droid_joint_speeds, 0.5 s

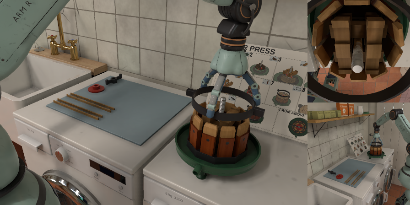R joints 33 34 81 3 61 85, 479 -311 196, 0 1 -100, -50 -86 0, 142, tips 0 -92 140, 78 44 142, -79 45 141. Torso joints 313. Base. Camera -161 -502 523, 74 49 -46, 55 -83 1

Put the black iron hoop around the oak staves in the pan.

[0.00, 0.03, 0.02, 0.00, -0.05, 0.00, 0.00, 0.002, 0.002, 0.000, 0.002, -0.002, 0.000, -0.002, -0.001, 0.000, 0.000, 0.000, 0.000, 0.000]
